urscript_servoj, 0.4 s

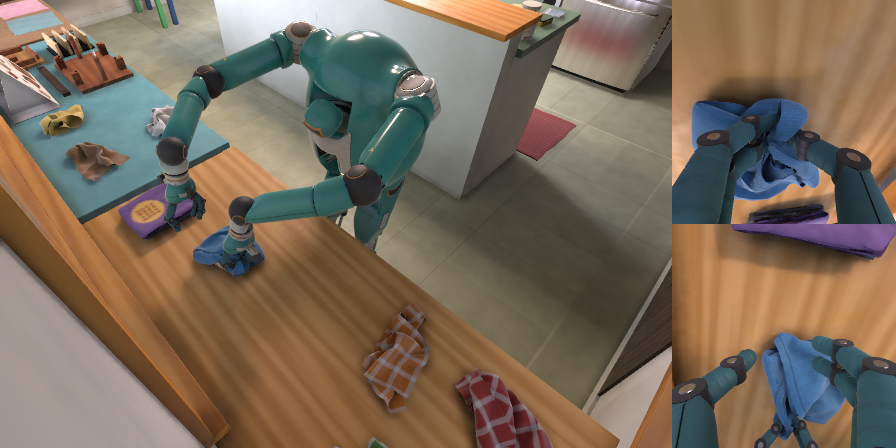R joints 86 32 -72 61 -100 80 30, 600 -97 902, 14 2 -99, -95 -28 -14, 54, tips 0 -36 146, 12 35 147, -12 35 147. L joints 84 39 -87 74 -92 55 54, 565 80 832, 18 -21 -96, 98 4 17, 1, tips 0 8 142, 12 -11 144, -12 -10 145. Torso joints 486. Base. Camera 820 778 1761, -46 -49 -74, -73 68 0
servoj([1.4926, 0.5508, -1.2504, 1.0573, -1.7496, 1.3894, 0.5267]) # right
rq_move(145) # right
set_thumb([0.000, -0.036, 0.146]) # right
set_index([0.012, 0.035, 0.147]) # right
set_middle([-0.012, 0.035, 0.147]) # right
servoj([1.4601, 0.6754, -1.5185, 1.2919, -1.6010, 0.9674, 0.9496]) # left
rq_move(253) # left
set_thumb([0.000, 0.008, 0.142]) # left
set_index([0.012, -0.011, 0.144]) # left
set_middle([-0.012, -0.010, 0.145]) # left
set_torso([0.486])
set_base([0.000, 0.000, 0.0000])

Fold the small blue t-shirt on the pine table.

servoj([1.4947, 0.5513, -1.2498, 1.0572, -1.7499, 1.3904, 0.5267]) # right
rq_move(143) # right
servoj([1.4632, 0.7426, -1.5446, 1.4230, -1.6370, 0.9481, 1.0291]) # left
rq_move(255) # left
set_thumb([0.000, -0.013, 0.130]) # left
set_index([0.012, 0.007, 0.137]) # left
set_middle([-0.012, 0.008, 0.136]) # left
set_base([0.022, -0.008, 0.0000])
